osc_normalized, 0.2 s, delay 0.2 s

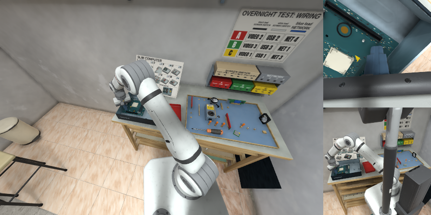R 572 354 884, 0 -1 -100, -35 94 -1, 0. Base. Camera 0 141 1536, 64 -8 -76, -12 -99 0

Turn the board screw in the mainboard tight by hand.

[0.000, 0.000, -0.002, 0.003, -0.005, -0.707, 1.00, 0.000, 0.000, 0.000]
